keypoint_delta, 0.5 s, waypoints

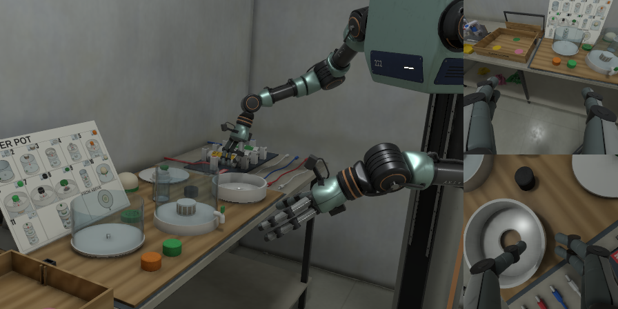R 20 495 1679, -28 92 -28, -45 13 89, 44, tips 0 -31 145, 12 30 146, -12 30 146. L 108 365 875, -81 55 22, 27 2 96, 126, tips 0 75 145, 12 -74 147, -12 -74 147. Base. Camera 597, 1 27 96, 100 -5 0

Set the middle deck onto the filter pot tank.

R500519500494503509504500490t500506500i500494500m500494500 L500500500 B500500500
